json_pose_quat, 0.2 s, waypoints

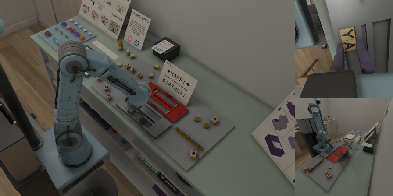R 345 -87 42, 1 40 -92, 100 -1 1, 23. Camera -190 -774 1087, 46 49 -74, 73 -68 0
{"arm": {"position": [0.345, -0.087, 0.042], "rotation": [0.141, -0.695, -0.690, -0.146], "gripper": 0.023}}

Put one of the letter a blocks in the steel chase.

{"arm": {"rotation": [0.148, -0.696, -0.688, -0.141], "gripper": 0.033}}
